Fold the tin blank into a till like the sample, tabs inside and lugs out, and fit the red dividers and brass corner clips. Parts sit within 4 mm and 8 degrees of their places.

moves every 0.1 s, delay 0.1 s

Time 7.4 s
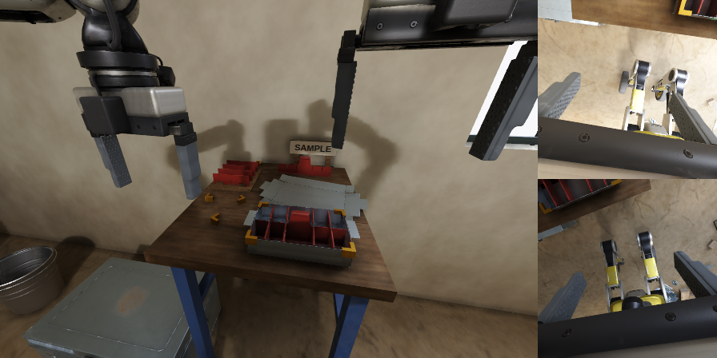C526 R532515292500600500596500472110e581476241 L461535308500600500596500472110e400489270 E516526

hold
E510511
E534536
E564568
E586591
E590595
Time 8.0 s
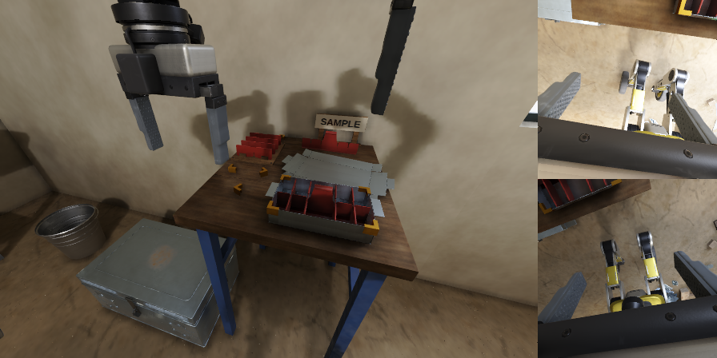C539 R546510286500600500588500453110e583470226 L479529316500600500588500453110e412483292 E528539

E572576
hold
hold
hold
hold
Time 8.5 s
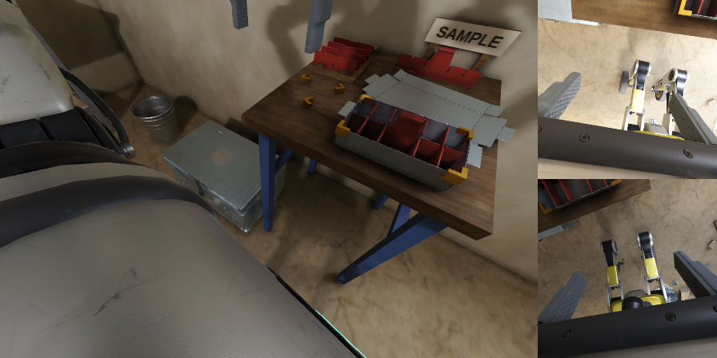C554 R559504276500600500574500433110e580464209 L502523322500600500574500433110e431477315 E542554

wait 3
R500499500 L500499500
R500495500e500495500 L500495500e500495500
R500488500e500488500 L500488500e500488500
R500482500e500481500 L500482500e500482500
R500477500e500479500 L500477500e500478500
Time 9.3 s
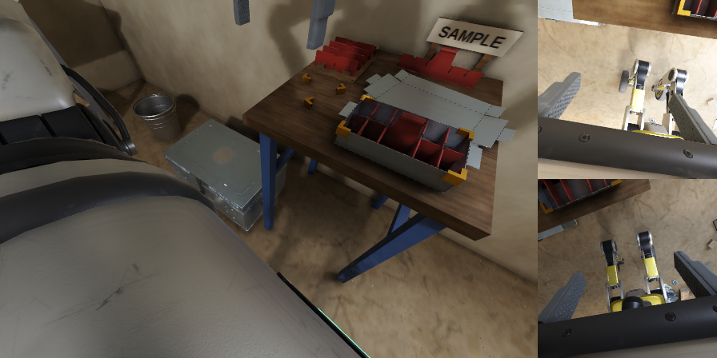C554 R559503276500600500574500433110e580464208 L502523322500600500574500433110e431477315 E542554

R500473500e499478501 L500473500e501476499
R500475500e499478501 L500475500e500477499
R500477500e499478500 L500477500e500478500
R500479500e500478500 L500479500e500479500
R500479500e500479500 L500479500e500479500
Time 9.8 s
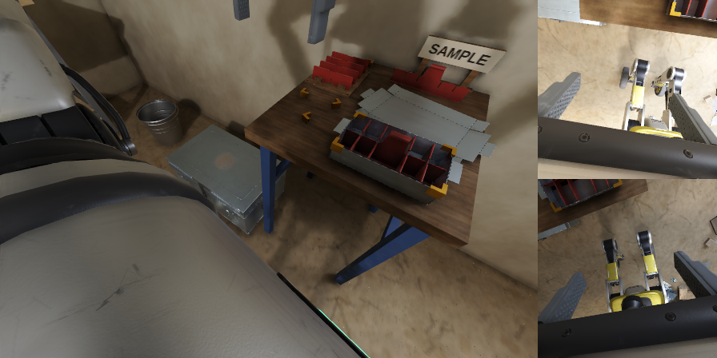C554 R559502276500600500574500433110e580464209 L502521322500600500574500433110e431477314 E542554

R500481500e500480500 L500480500e500479500
R500480500e500480500 L500480500e500480500
R500480500e500480500 L500480500e500480500
R500480500e500480500 L500480500e500480500
R500481500e500480500 L500481500e500480500
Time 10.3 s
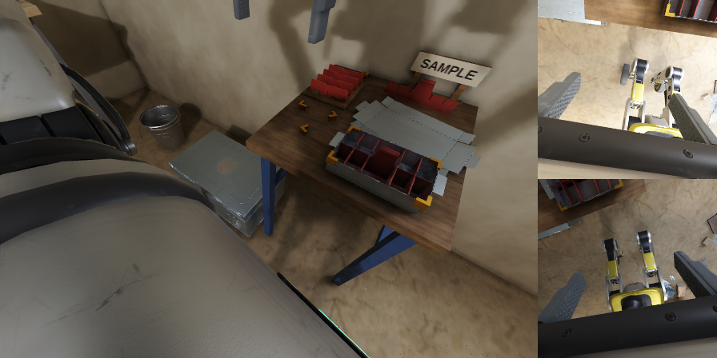C554 R559502276500600500574500433110e580463209 L502521322500600500574500433110e431475314 E542554

R500480500e500480500 L500480500e500480500
R500480500e500480500 L500480500e500480500
R500480500e500480500 L500480500e500480500
R500483500e501480500 L500483500e500481501
R500489500e502482499 L500489500e499484502
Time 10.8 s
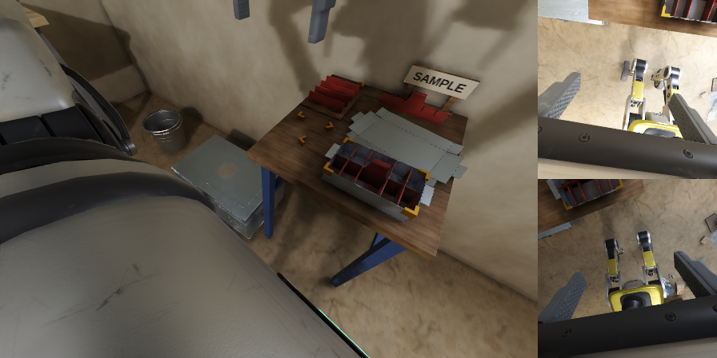C554 R559502276500600500574500433110e580464209 L502521322500600500574500433110e431476314 E542554

R500495500
L500499500
hold
hold
hold
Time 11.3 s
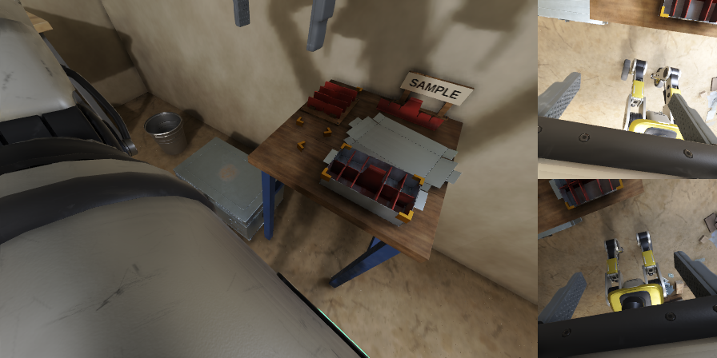C554 R559504276500600500574500433110e580464208 L502523322500600500574500433110e431477315 E542554

L500500500 B500500501
B500500507
R500500500 B500500519
B500500533
R499500501 B500500546
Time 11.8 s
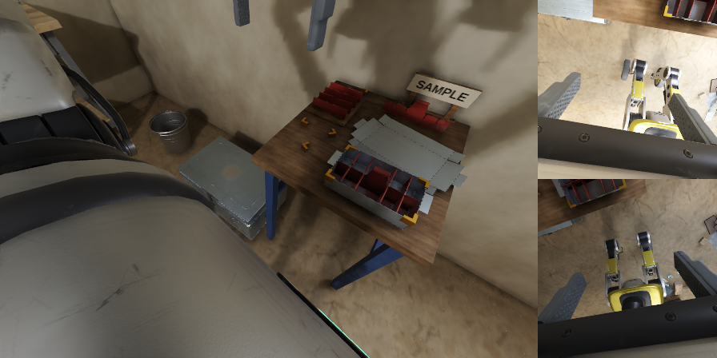C554 R559504276500600500574500433110e580464207 L502523322500600500574500433110e432477316 E542554

L499500500 B500500557
B500500565
B500500572
L499499500 B500500576
B500500577
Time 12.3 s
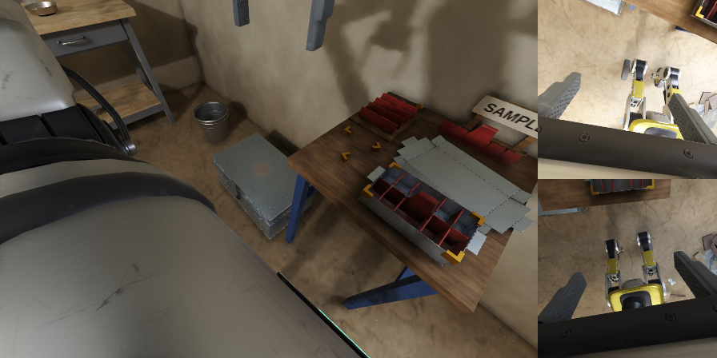C554 R559504276500600500574500433110e580464209 L502523322500600500574500433110e431477315 E542554

B500500574
L500500500 B500500570
R500500500 B500500563
B500500554
L501500500 B500500543
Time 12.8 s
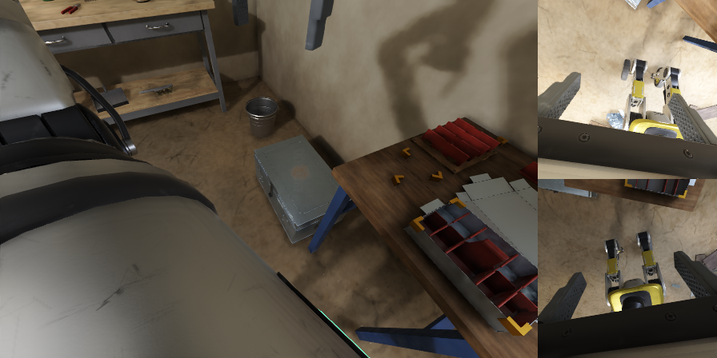C554 R559504276500600500574500433110e580464209 L502523322500600500574500433110e431477315 E542554

B500500531
B500500517
R501500499 L501500500 B504500505
B514500499
B529500499
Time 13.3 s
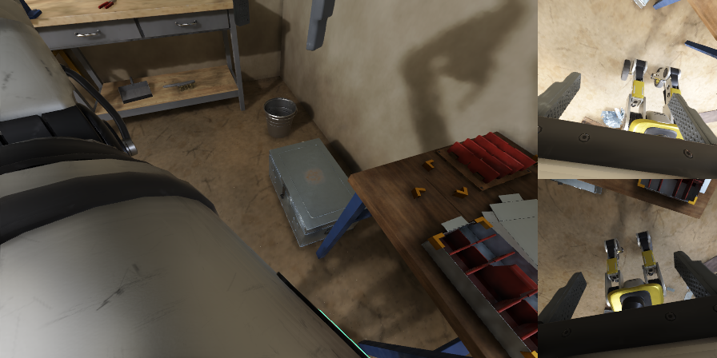C554 R559504276500600500574500433110e580464209 L502523322500600500574500433110e431477315 E542554

L502501502 B544500500
B555500500
B559500500
B559500500
B553500500
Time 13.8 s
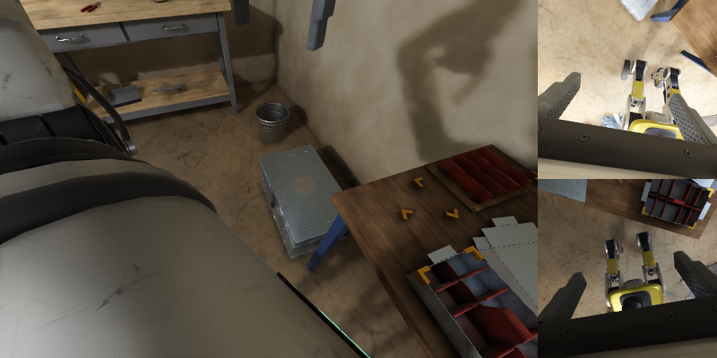C554 R559504276500600500574500433110e580464208 L502523322500600500574500433110e431477315 E542554

B544500500
B531500500
B515500500
B503500498
B499500491
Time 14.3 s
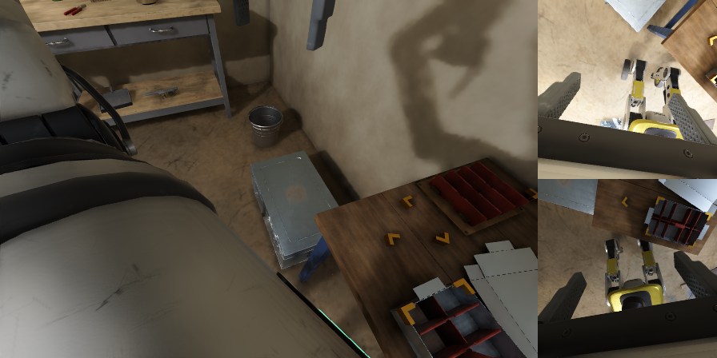C554 R559504276500600500574500433110e580464208 L502523322500600500574500433110e431477314 E542554

B500500482
B502500473
B503500466
B503500458
R501500499 L501500500 B503500450
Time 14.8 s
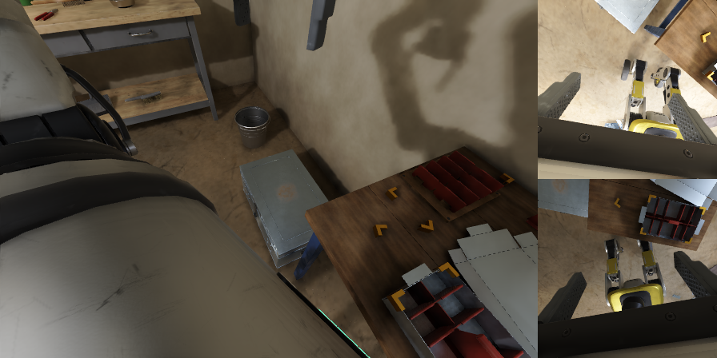C554 R559504276500600500574500433110e580464210 L502523322500600500574500433110e430477314 E542554

R501500499 B504500443
B505500437
B505500432
B505499427
B505499423
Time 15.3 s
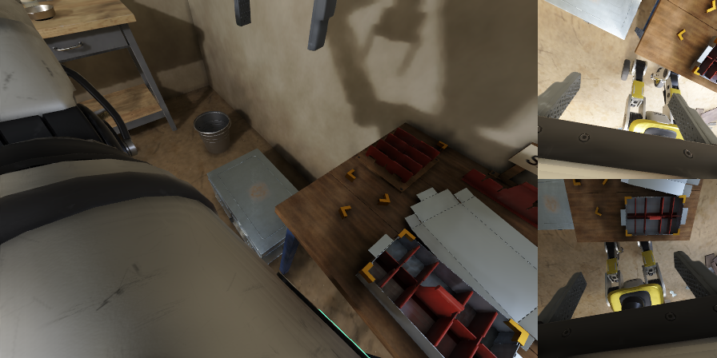C554 R559504275500600500574500433110e581464210 L503523322500600500574500433110e429477313 E542554

L501500499 B505500420
B505500418
B505500416
B505499415
B505499416
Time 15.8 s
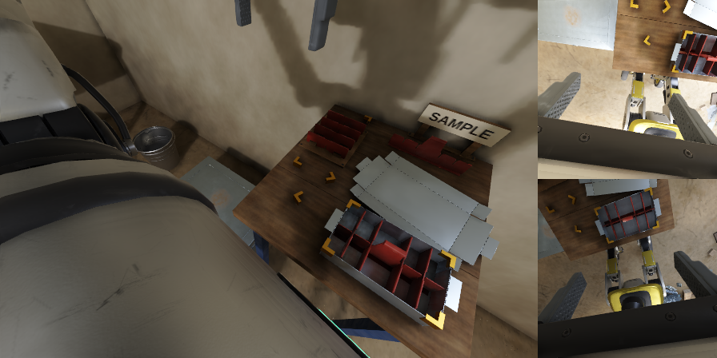C554 R559504275500600500574500433110e581464211 L503523322500600500574500433110e428477312 E542554

B505499417
B505500419
B505500422
B505500426
B505500431
